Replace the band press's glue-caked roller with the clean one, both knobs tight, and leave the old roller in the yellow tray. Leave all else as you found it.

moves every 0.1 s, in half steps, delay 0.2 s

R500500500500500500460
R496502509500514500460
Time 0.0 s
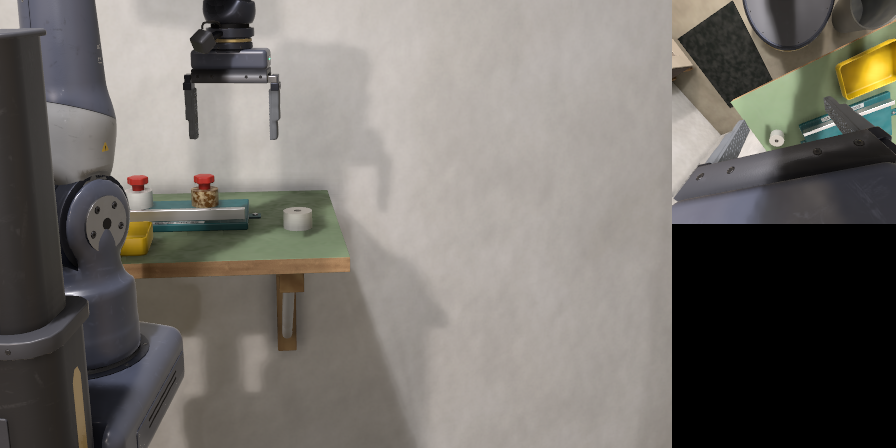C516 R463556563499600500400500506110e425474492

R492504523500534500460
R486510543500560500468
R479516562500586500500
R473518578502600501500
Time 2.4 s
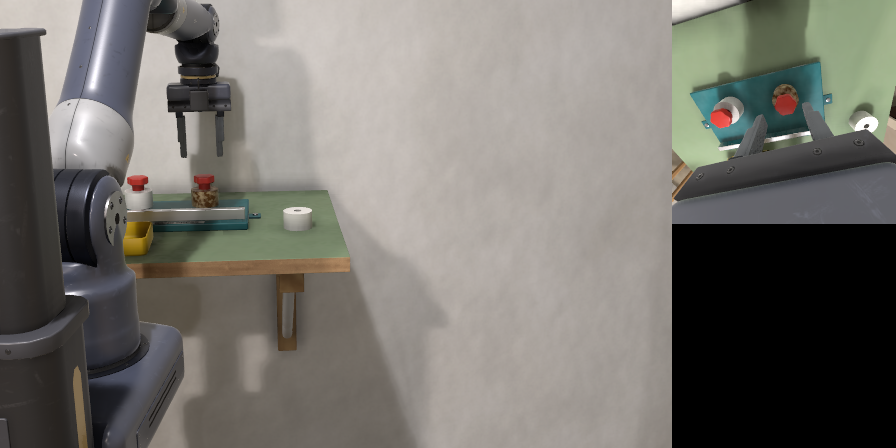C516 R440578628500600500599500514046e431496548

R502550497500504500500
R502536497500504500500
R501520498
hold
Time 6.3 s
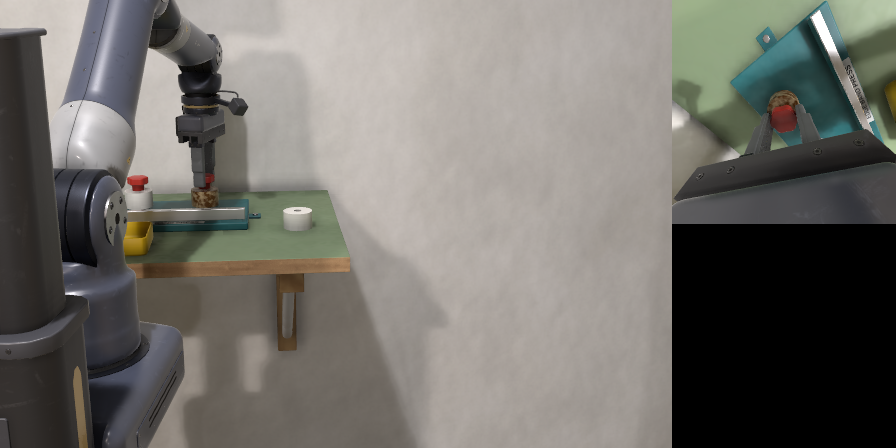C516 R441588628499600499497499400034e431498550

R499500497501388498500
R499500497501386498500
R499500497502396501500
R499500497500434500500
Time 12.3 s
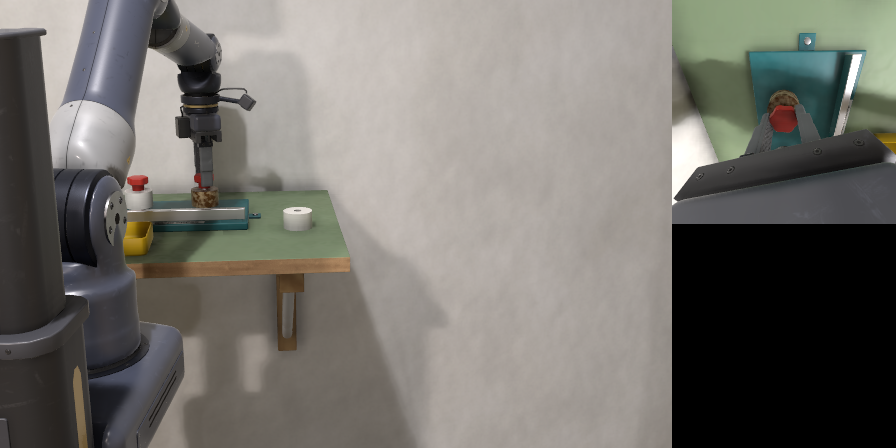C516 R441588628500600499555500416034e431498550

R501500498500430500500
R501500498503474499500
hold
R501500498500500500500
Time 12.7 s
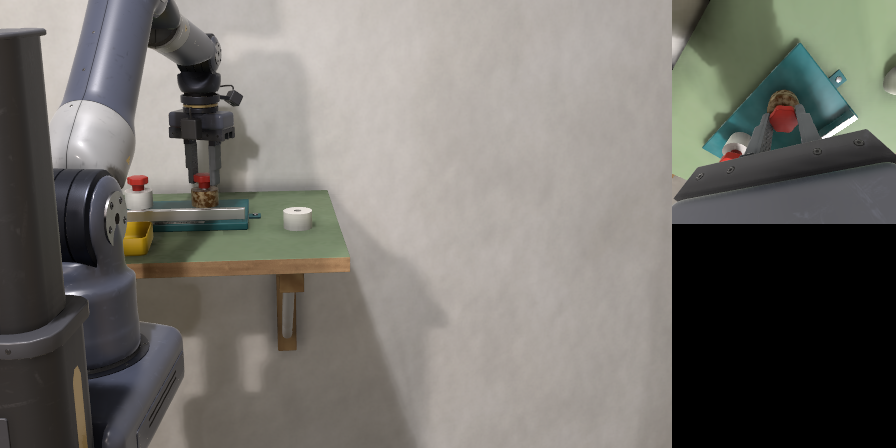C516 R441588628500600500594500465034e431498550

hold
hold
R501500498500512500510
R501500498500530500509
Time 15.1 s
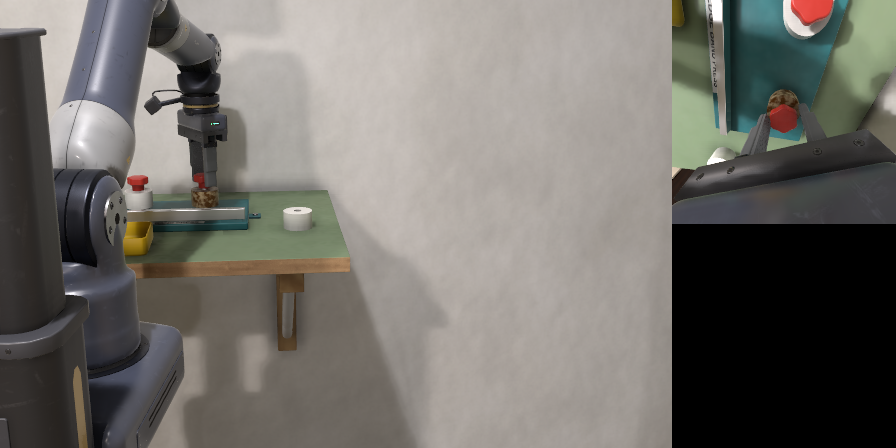C516 R441588628500600500476500597043e431498550

R501498498502616501500
R501498498502608501500
R501498498500570500500
R501498498500526500500
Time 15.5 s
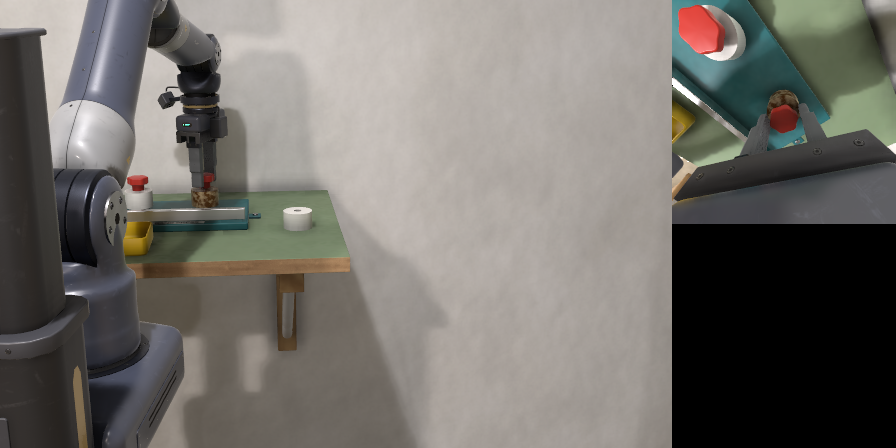C516 R441588628500600500548500588043e431498550

hold
hold
R499500497500488500460
R499500497500470500460
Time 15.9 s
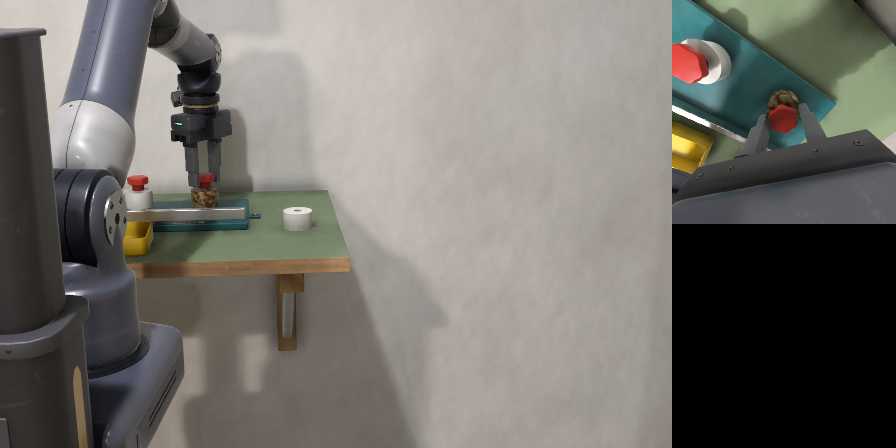C516 R441588628500600500558500582043e431498550

R499498497500436500462
R499498497500400500500
R499498497500384500500
R501498498500382500500
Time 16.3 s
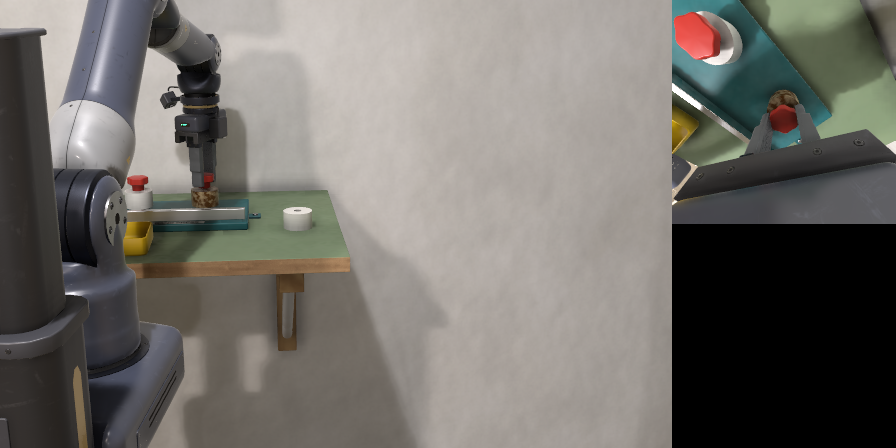C516 R441588628500600500515500599034e431498550

R501498498500382500500
R501498498500384500500
R501498498499382497500
R499498497499380497500
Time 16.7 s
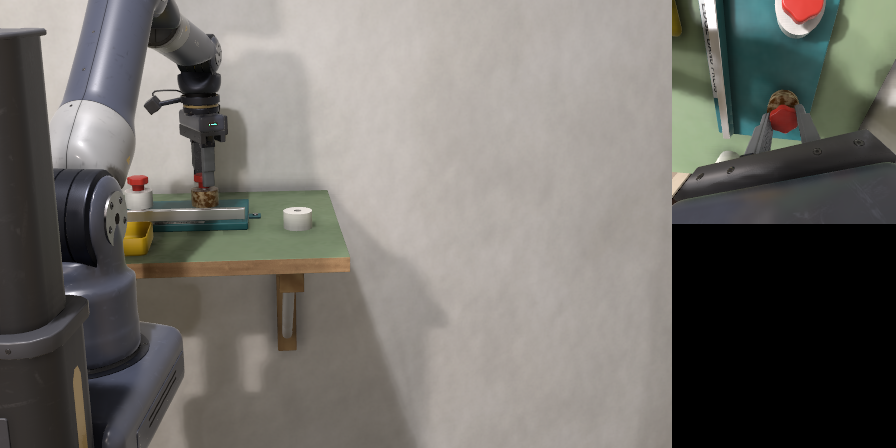C516 R441588628499600500434500575034e431498550

R499498497498382499500
R499498497498382499500
R501498498498382499500
R501498498499382497500
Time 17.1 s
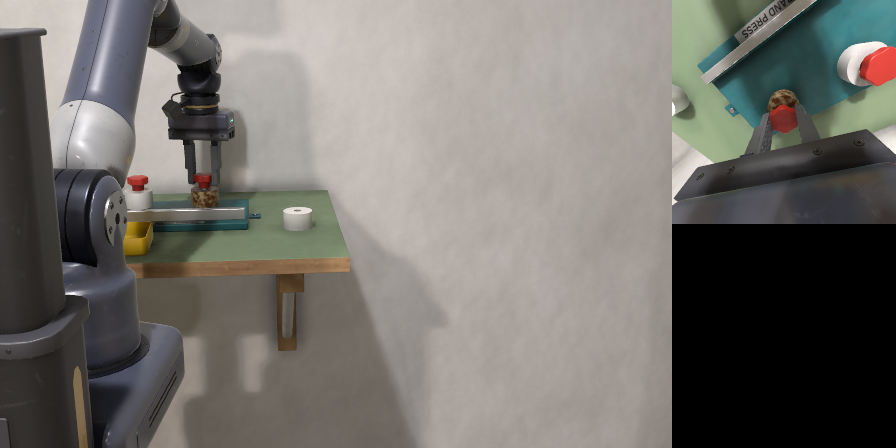C516 R441588628499600500400499495034e431498550

R501498498501382498500
R501498498501382498500
R501498498501382498500
R501498498501384498500
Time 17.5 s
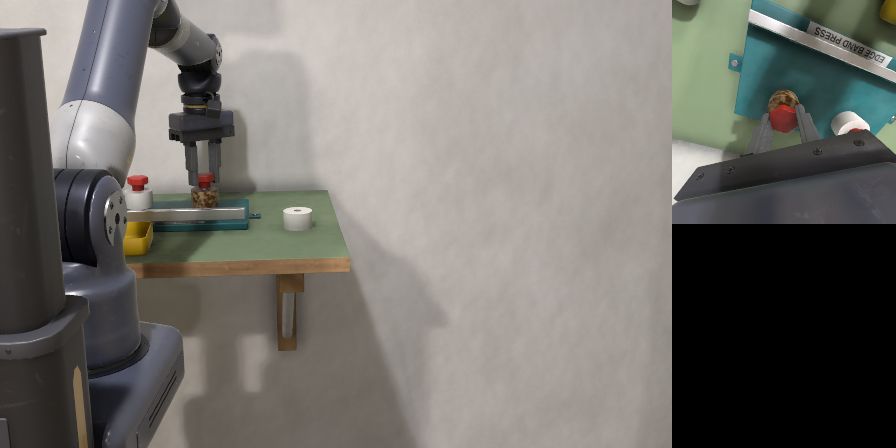C516 R441588628499600500441499419034e431498550

R499498497501382498500
R498498499501380498500
R498498499501382498500
R501498498501382498500
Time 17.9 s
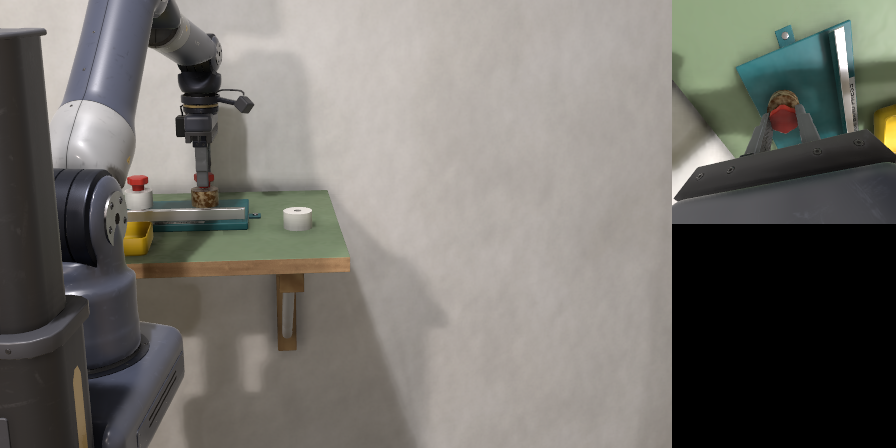C516 R441588628500600500535500406034e431498550

R501498498501384498500
R501498498500392500500
R499498497500430500500
R499498497500474500500
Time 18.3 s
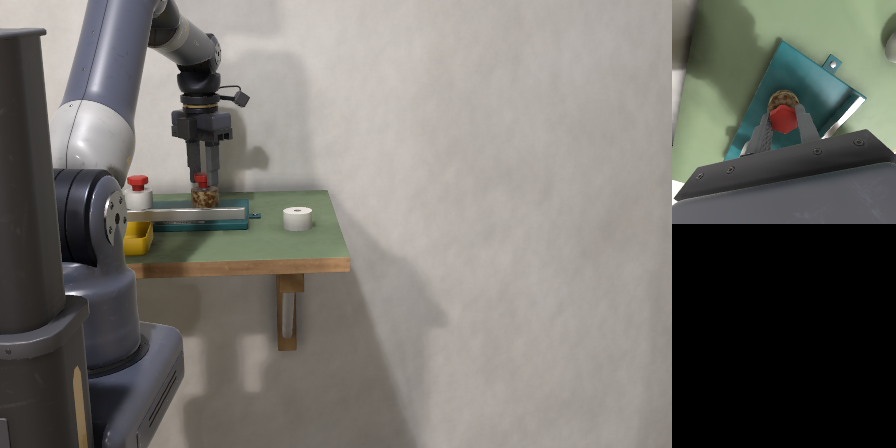C516 R441588628500600500589500455034e431498550

hold
hold
R499498497500512500510
R499498497500530500509
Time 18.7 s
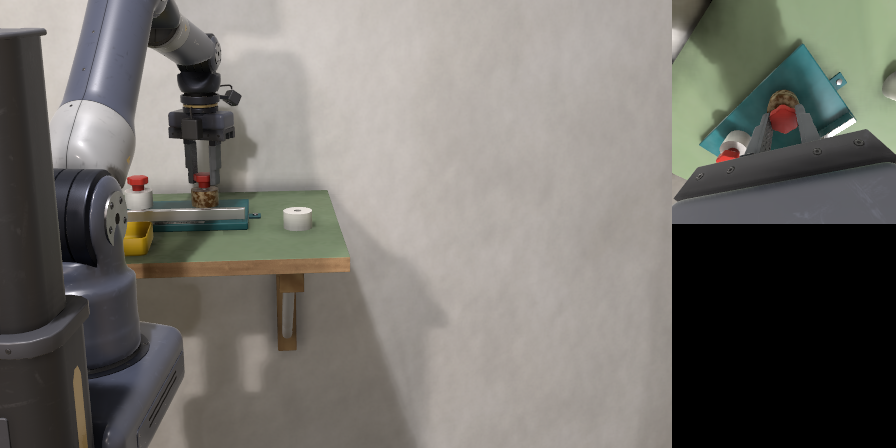C516 R441588628500600500594500465034e431498550

R501498498500566500500
R501498498500598500500
R501498498502614501500
R501498498502618501500
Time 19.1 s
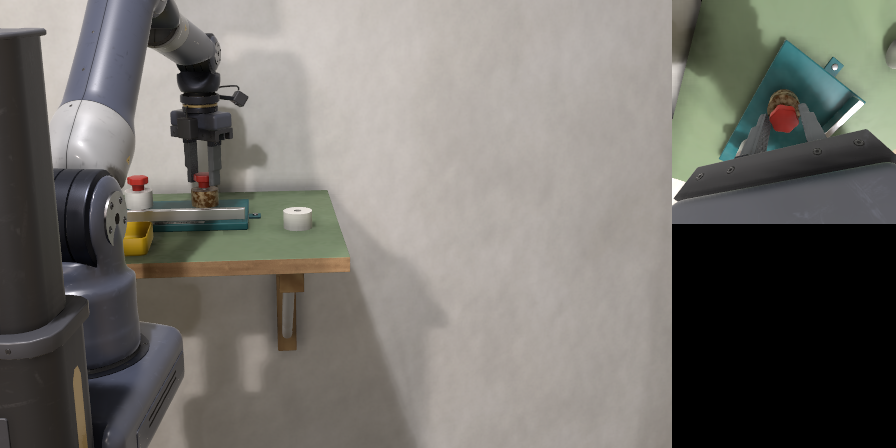C516 R441587628500600500561500420043e431498550

R501498498500618500500
R501500498500618500500
R499500497500618500500
R499498497500618500500
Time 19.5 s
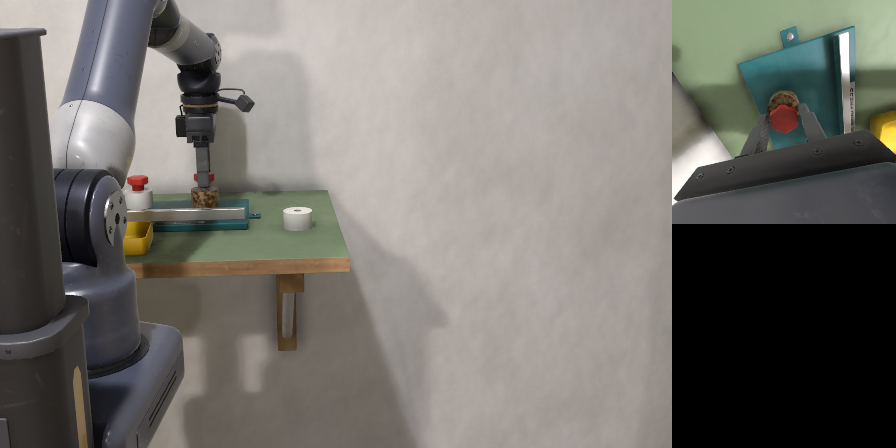C516 R441588628500600500487500401043e431498550

R500498500502618501500
R501498498502616501500
R501498498500618500500
R499498497500618500500
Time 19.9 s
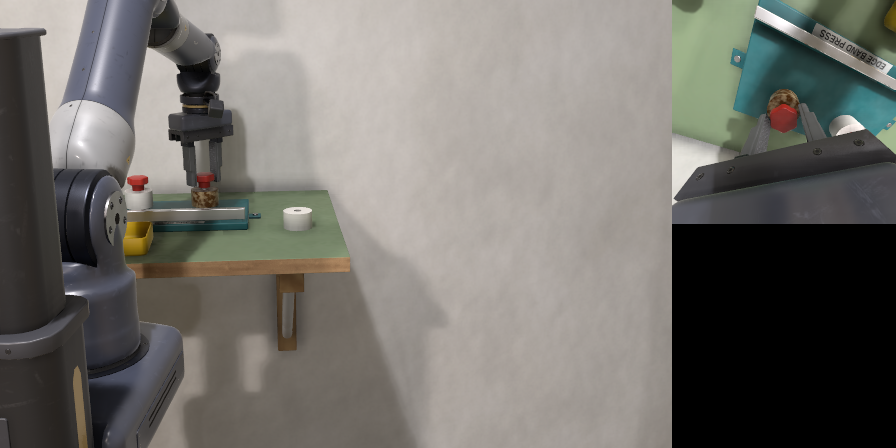C516 R441588628500600500415500447043e431498550

R499500497502618501500
R501498498502618501500
R501498498500620500500
R501498498500618500500
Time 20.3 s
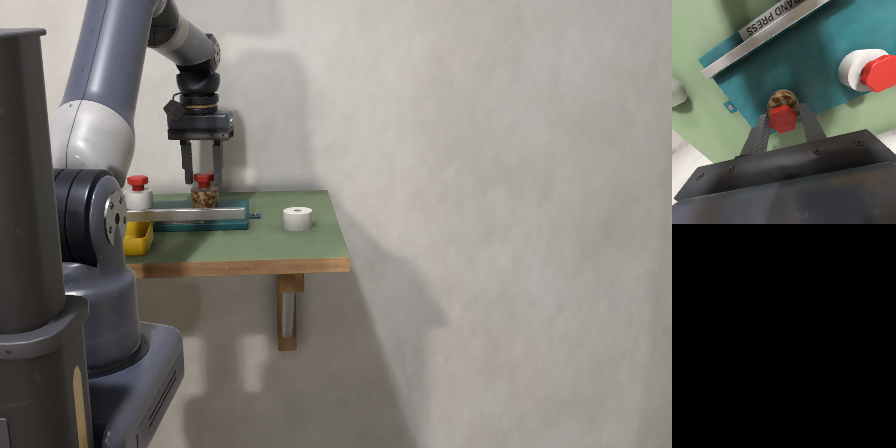C516 R441588628500600500405500533043e431498550

R501498498502618501500
R501498498502618501500
R499498497502618501500
R499500497502618501500
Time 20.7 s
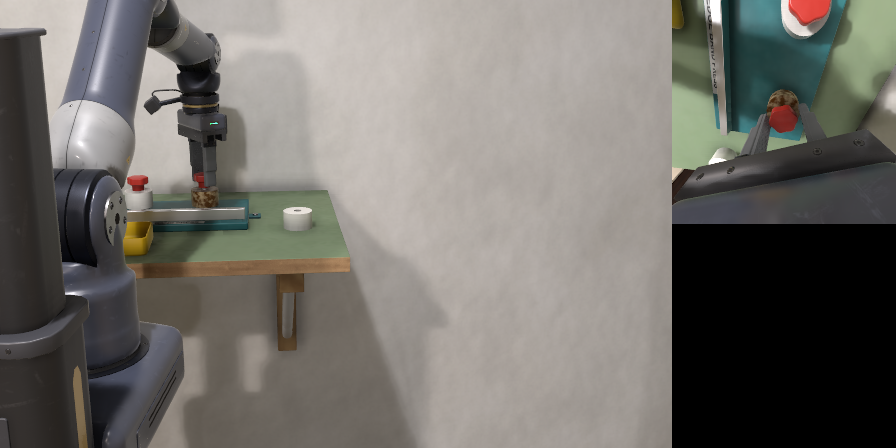C516 R441587628500600500466500594043e431498550

R499498497500618500500
R501498498500610500500
R501498498502568501500
hold
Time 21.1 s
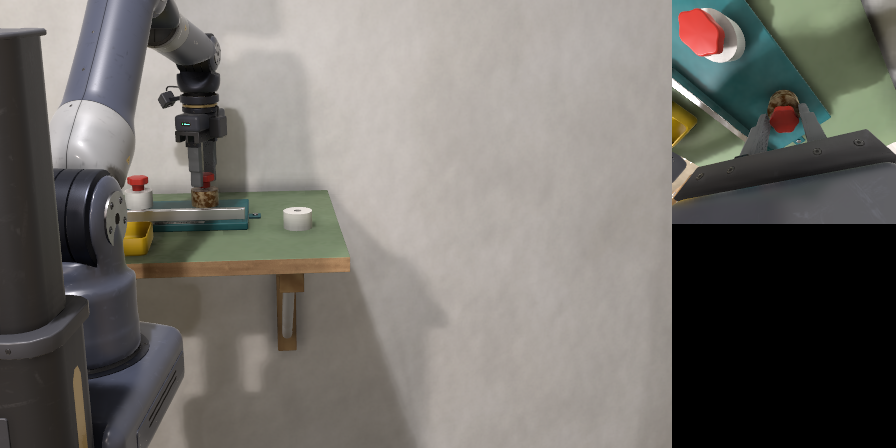C516 R441587628500600500549500587043e431498550

R501498498500504500500
hold
hold
R499498497500488500460
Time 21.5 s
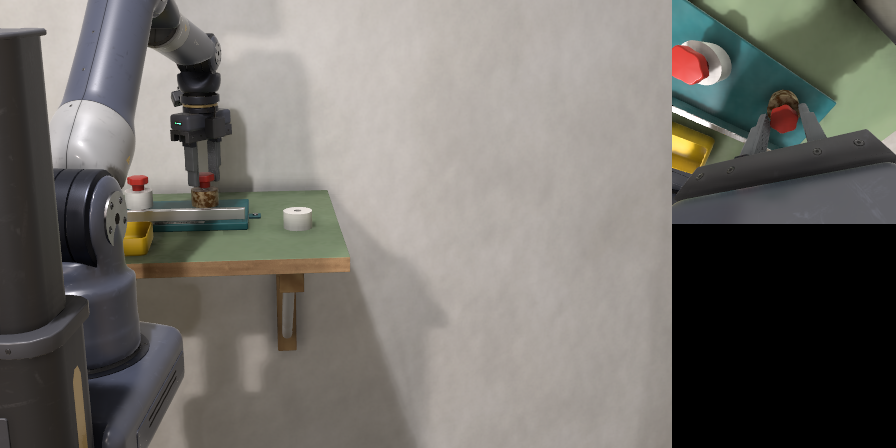C516 R441587628500600500559500581043e431498550

R499498497500470500460
R499498497500434500461
R501498498500400500500
R501498498500384500500
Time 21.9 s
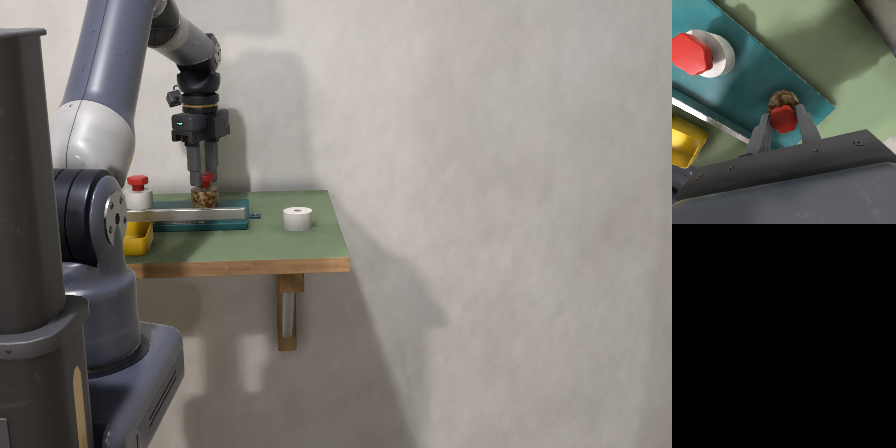C516 R441587628500600500536500593034e431498550

R501498498500382500500
R501498498500380500500
R501498498500382500500
R501498498499380497500
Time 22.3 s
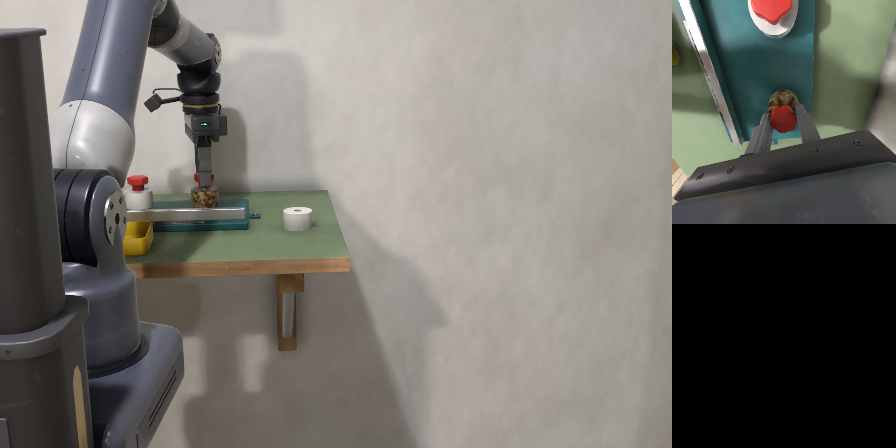C516 R441587628500600500452500588034e431498550

R500498500499382497500
R500498500498382499500
R500498500499380497500
R500498500501380498500
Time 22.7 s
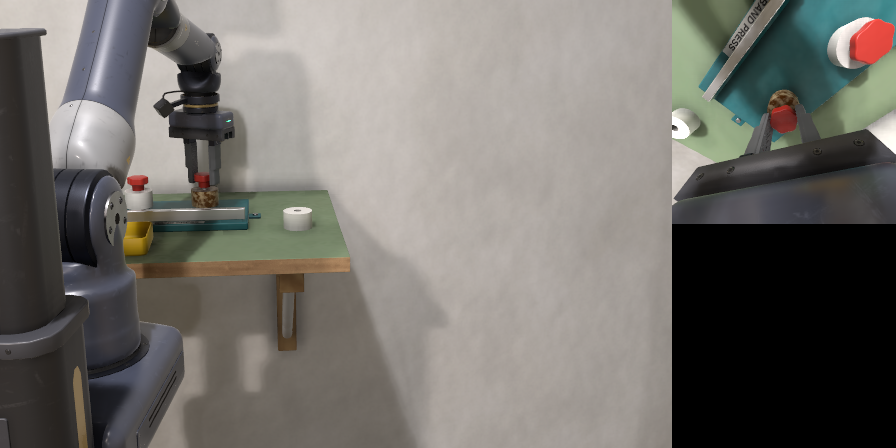C516 R441587628499600500402499519034e431498550

R500498500501382498500
R500498500501382498500
R500498500501380498500
R498498499501382498500
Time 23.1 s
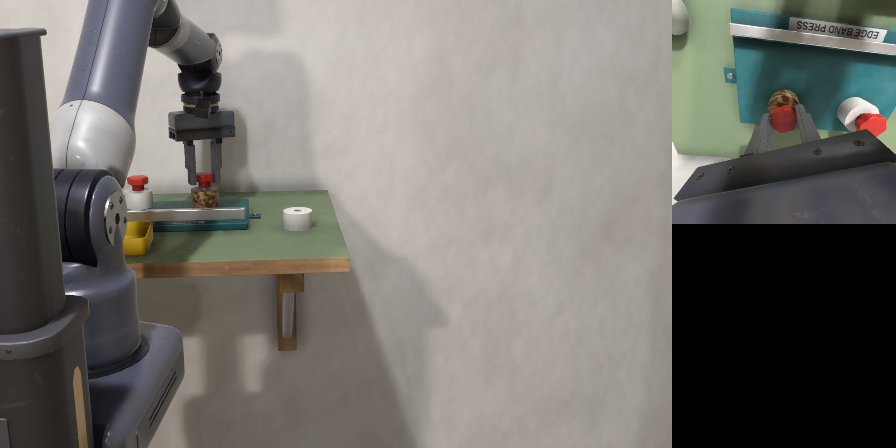C516 R441587628499600500432499427034e431498550

R498498499501382498500
R498498499501382498500
R498498499501382498500
R498498499501380498500
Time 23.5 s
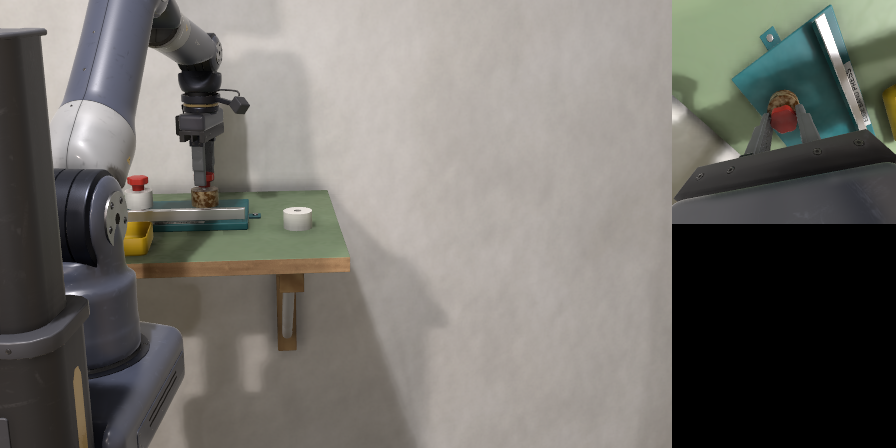C516 R441587628499600499514500401034e431498550

R498498499501384498500
R498498499501382498500
R499498497501388498500
R499498497501428498500
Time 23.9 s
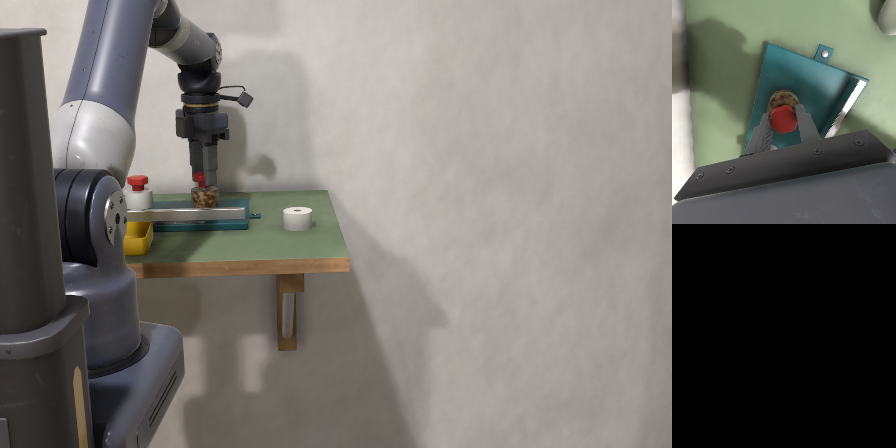C516 R441587628500600500585500447034e431498550

hold
R499498497500496500500
hold
hold
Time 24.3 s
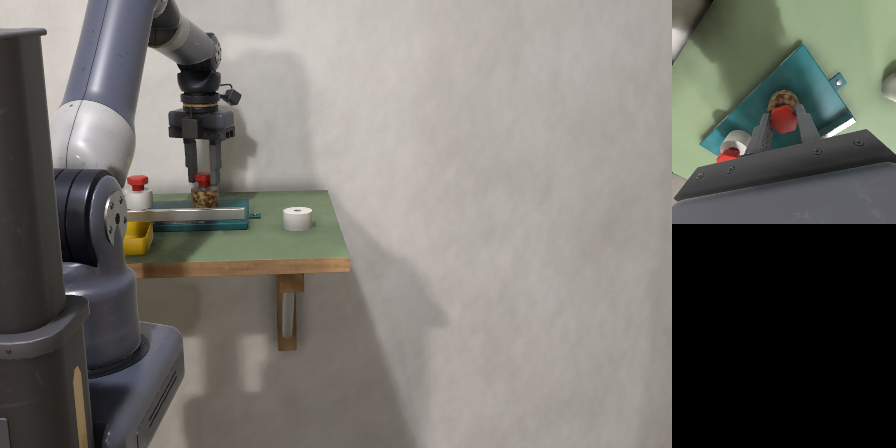C516 R441587628500600500594500466034e431498550

R499498497500512500510
R499498497500530500509
R499498497500566500500
R501500498502600501500
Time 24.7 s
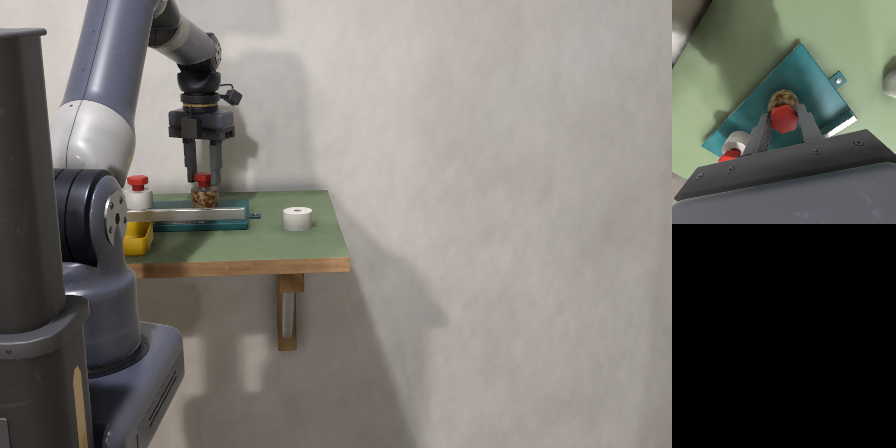C516 R441587628500600500590500457043e431498550

R501500498503614499500
R501498498500618500500
R499498497500618500500
R501498498500620500500
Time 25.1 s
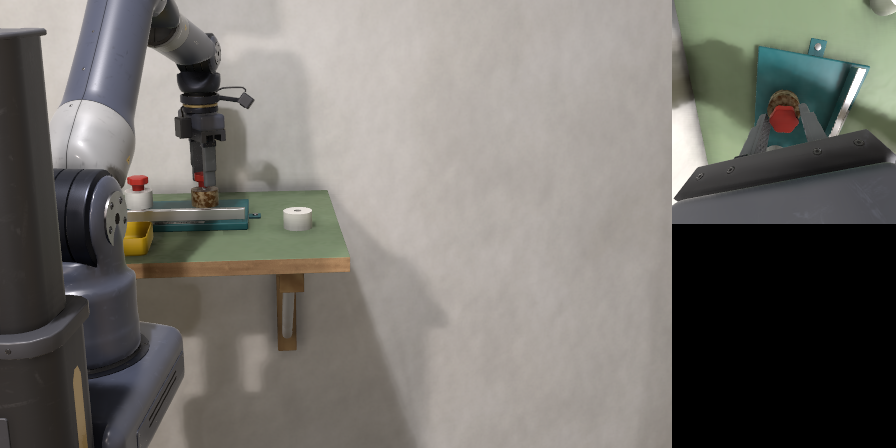C516 R441587628500600500520500402043e431498550

R501498498502618501500
R501498498502620501500
R499498497500618500500
R499498497500618500500
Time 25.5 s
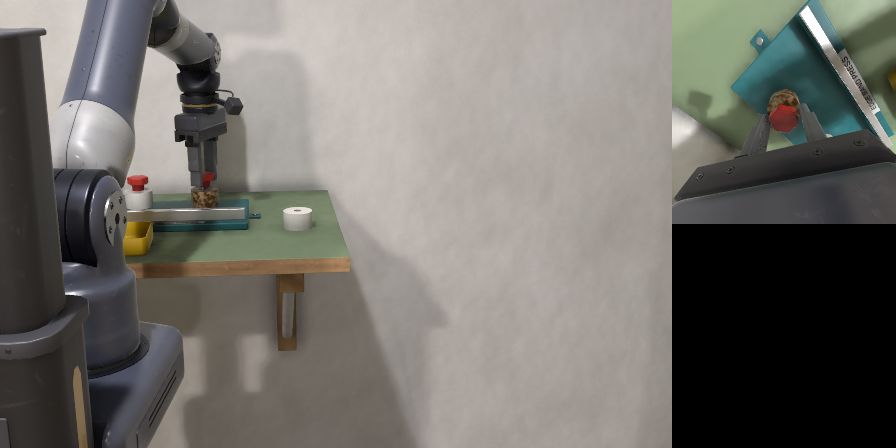C516 R441587628500600500445500417043e431498550

R501500498502620501500
R501498498502618501500
R501498498502618501500
R501498498500618500500
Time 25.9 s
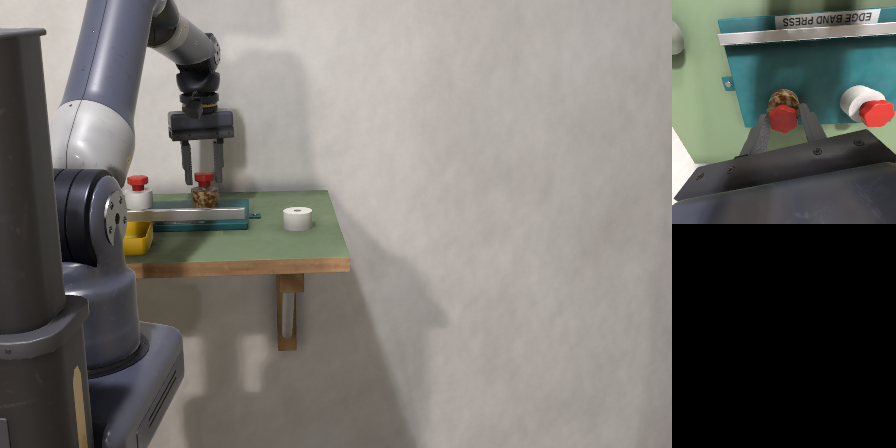C516 R441587628500600500400500490043e431498550

R499498497500620500500
R499498497502620501500
R501498498502616501500
R501498498502618501500
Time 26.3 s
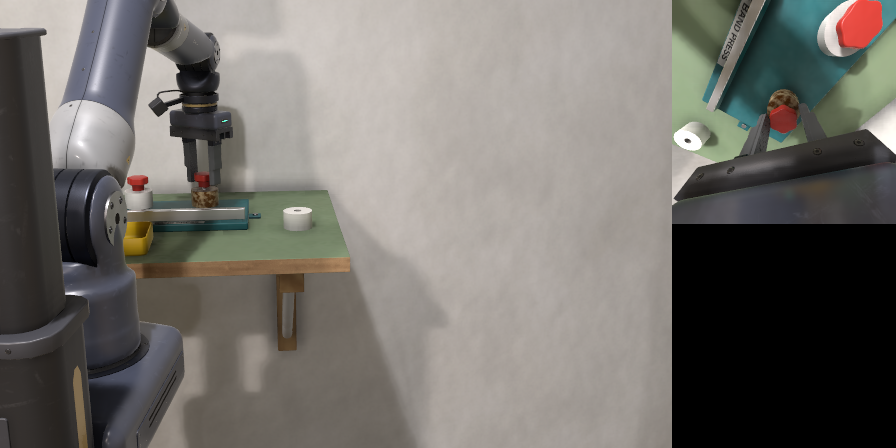C516 R441587628500600500430500572043e431498550

R501500498502620501500
R499498497502618501500
R501498498500618500500
R501498498500610500500
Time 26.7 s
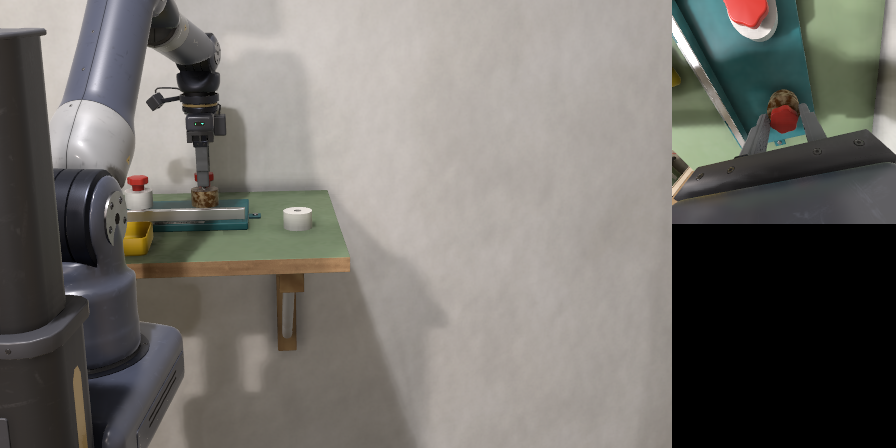C516 R441587628500600500522500597043e431498550

R501500498502570501500
R499498497502526501500
R499498497
hold
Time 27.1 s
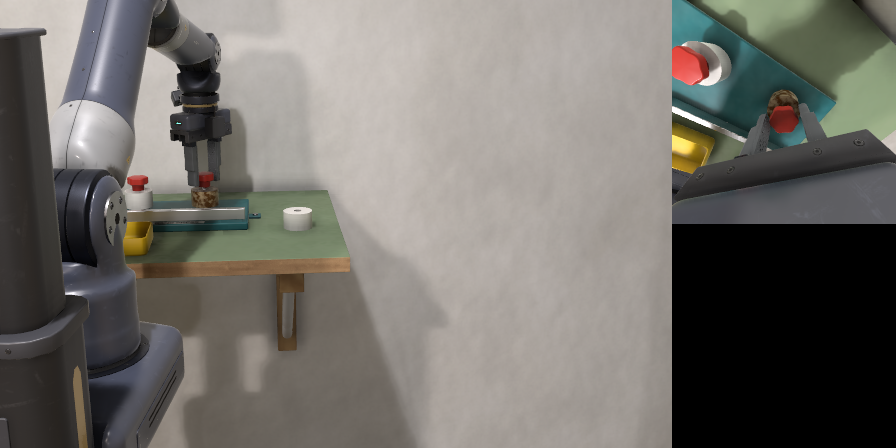C516 R441587628500600500561500579043e431498550

R501498498500496500460
R501498498500488500460
R501498498500472500461
R501498498500436500500
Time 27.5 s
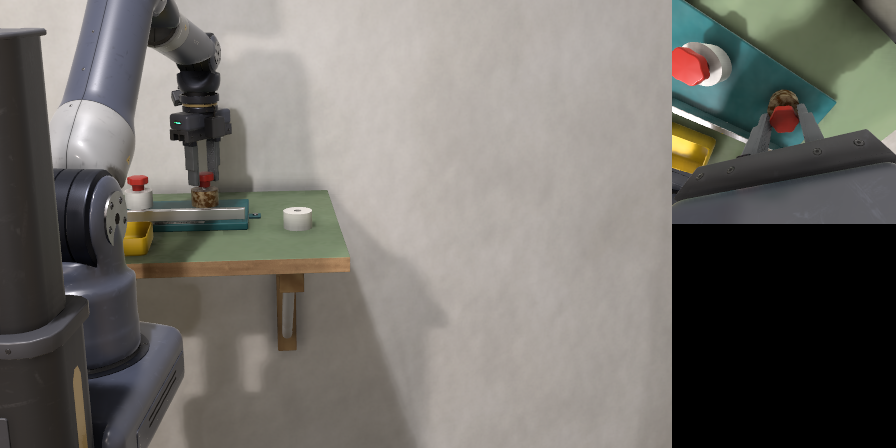C516 R441587628500600500557500582034e431498550

R501498498500400500500
R501498498500384500500
R501498498498380499500
R501498498498382499500
